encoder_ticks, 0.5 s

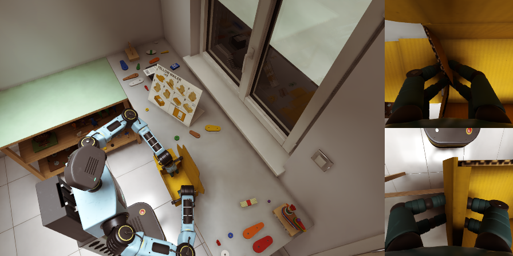R joints 54 41 -79 104 64 -78 -26, 420 -110 765, 0 13 -99, 3 99 13, 4, tips 19 -10 106, 19 10 107, -19 10 107, -19 -10 106. L joints 79 33 -108 106 -117 67 -11, 438 93 771, 18 -1 -98, -4 -100 0, 0, tips 20 5 130, 19 -10 129, -19 -8 129, -19 7 128. Torso joints 669. Base. Camera 240 -523 2197, 27 49 -83, 88 -48 0
2665,2509,1150,3234,2777,1163,1747,4,19,-10,106,19,10,107,-19,10,107,-19,-10,106,2943,2428,821,3253,713,2816,1917,0,20,5,130,19,-10,129,-19,-8,129,-19,7,128,669,0,0,2048

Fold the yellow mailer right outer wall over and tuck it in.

2667,2453,1112,3180,2727,1128,1770,0,19,-10,106,19,8,105,-19,4,101,-19,-7,105,2941,2425,820,3245,715,2813,1913,0,19,0,128,19,-1,125,-19,1,125,-19,-1,125,669,0,0,2048
